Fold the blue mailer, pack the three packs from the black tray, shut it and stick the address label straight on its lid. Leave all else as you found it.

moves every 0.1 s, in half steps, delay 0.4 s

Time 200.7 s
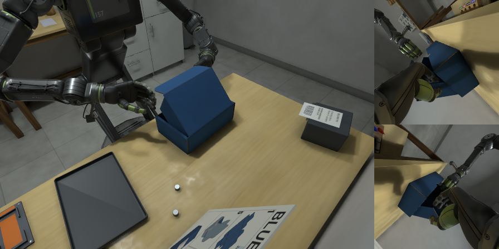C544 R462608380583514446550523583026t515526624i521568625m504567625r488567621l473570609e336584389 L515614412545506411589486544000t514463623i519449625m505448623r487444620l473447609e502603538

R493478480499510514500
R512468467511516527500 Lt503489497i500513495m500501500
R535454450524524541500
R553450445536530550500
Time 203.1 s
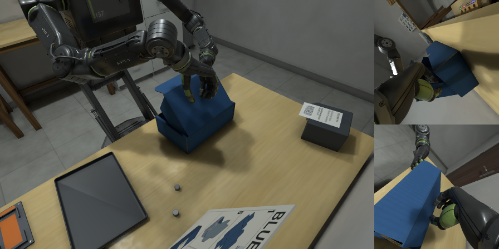C544 R502601382506599486574505567026t515526624i521568625m504567625r487568621l473570609e415573388 L515615413545507411589486544000t513463624i517449625m504449624r487444620l473447609e502602539

R496498498
hold
hold
hold
R498498502 L496498502t503492498i503512496
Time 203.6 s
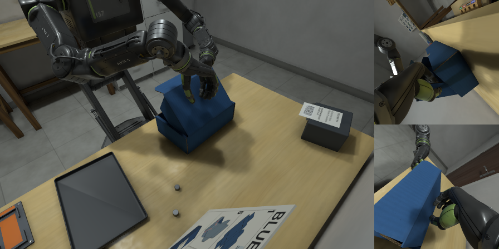C544 R501601381506599486574505567026t515526624i521568625m504567625r487568621l473570609e415573388 L515615412545507411589486544000t514463624i517450625m504449624r487444620l473447609e502602539

Lt501498499i501503499m500501500
R498500502 L496500504t500501500i499499500m500499500r500499500l500499500
R496500500 L496500504t499503500i497496500m500496500r500496500l500496500
R496500500 Lt500503499i498492500m500492500r500494500l500494500
R496500500 L492498508t501516500i499477499m500480502r500484501l499484500
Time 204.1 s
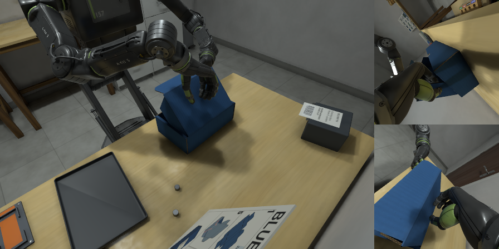C544 R501601382506599486574505567026t515526624i521568625m504567625r487568621l473570609e415573388 L515614413545507411589486544000t514464624i520449626m504449624r487444620l473447609e502602539

L473498527498498506500t502518500i500478499m500483502r500489501e497494528
R496500500 L456496548495494512500t502511501i502484500m500489501r500490501l500490500
R496500500 L455496562493488522500t501501500i502495500m500496500l500492500
R498502500 L467494560490484534500i503499500
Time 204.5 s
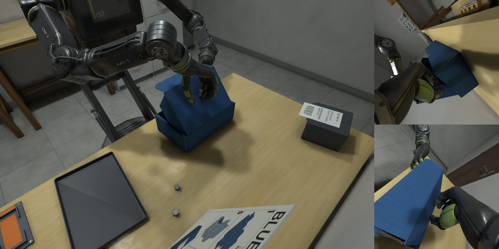C544 R501601381506599486574505567026t515526624i521567625m504567625r487568621l473570609e414573388 L514615414545507411589487544023t514474624i516437625m504436625r487434621l472436609e502602540

R500506498 L489490550487476549500t500497500i503500500m500498500e424532546
R500508498500500502500 L510482539483470559500e426532532
R498508498 L513470529481468563500
R498506498 L503456518481468565500
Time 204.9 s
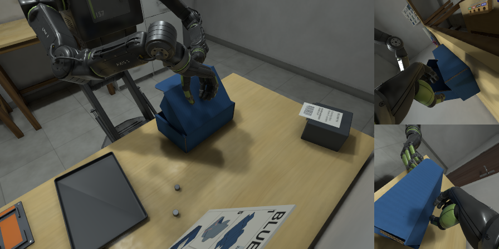C544 R501601381506599486574505567026t515526624i521567625m504567625r487568621l473570609e414573388 L506615425551511415586503551037t515480624i519428625m504428625r487428622l472426609e496603553

R498506500 L488442505481468565500e540474504
L480432499483466565500e541482486
Ri501501500 L474430495483466563500
Ri501501501 L469432486483468563500
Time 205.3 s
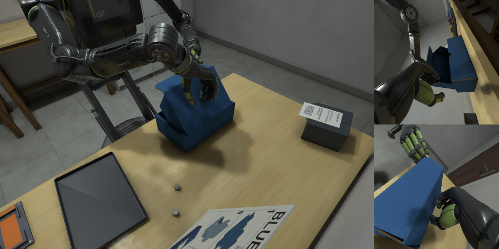C544 R502603380505599486574505567026t515526624i521567625m504567625r487568621l473570609e415573388 L508608433561530427554552566037t515479624i521427625m504427625r487427622l472425609e487605559

L456442468483468563500
L443458445485470559500e425580364
L432480424485474553500e394576348
Ri501502500 L426498414488478543500e399548359
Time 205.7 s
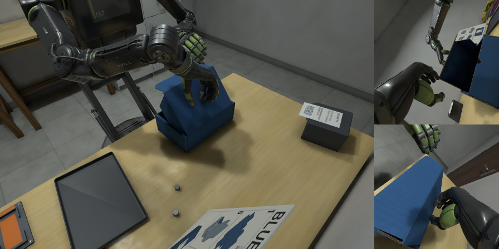C544 R502603381505599486574505567026t515526624i521566625m504567625r487568621l473570609e415573388 L502594431559551437506575566037t515479624i521427625m504427625r487427622l472425609e491606552

L440512425492484530500e447516395
Ri501502500 L459522444495490520500e487498433
L482536465495494512500e501496474
L497540480498498504500
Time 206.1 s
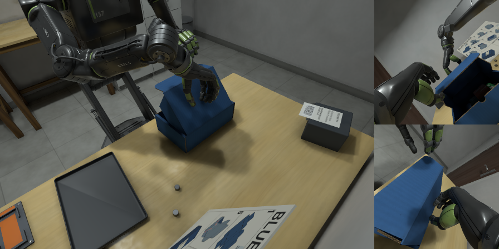C544 R502603380505599486574505567026t515526624i521567626m504567625r487568621l473570609e415573388 L488592414548565441466576555037t515479624i521427625m504427625r487427622l472425609e473620522

L500528492
hold
hold
hold
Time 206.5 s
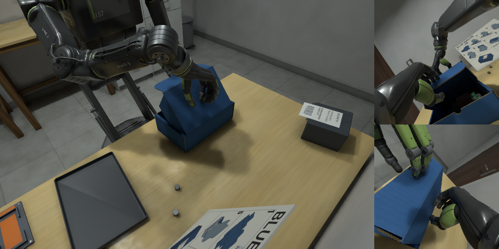C544 R502603380505599486574506567026t515526624i522567625m504567625r487568621l473570609e415573388 L484600407546567442458574552037t515479624i521427625m504427625r487427622l472425609e471620514

R498502504500502500500 L502510504500502500500
R498506506500504500500 L504524506500504500500m500501501
R500508506i500502500 L504530506
R500510504i500502501 L506532504500502500500
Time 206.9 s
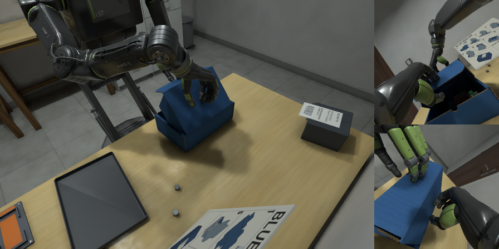C544 R502603380505599486574506567026t515526624i522567625m504567625r487568621l473570609e415573388 L484600407546567442459574552037t515479624i521427625m504427625r487427622l472425609e471620514

R500510502 L506530498m499500500
R500510500i499501501 L506530496
R498510502 L504530496
R498508504 L504530496
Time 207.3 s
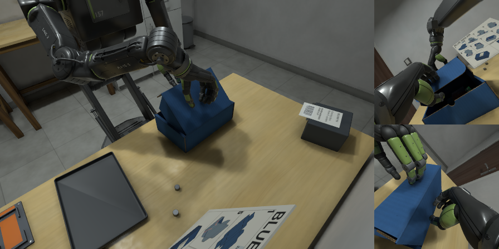C544 R501605381505599486575505565026t515526624i521568625m504567625r487568621l473570609e414575388 L485607408545566440460575553036t515479624i521427625m504428625r487427622l472425609e472620519

R498504504 L504520498
hold
Lm500498501
Ri501500499
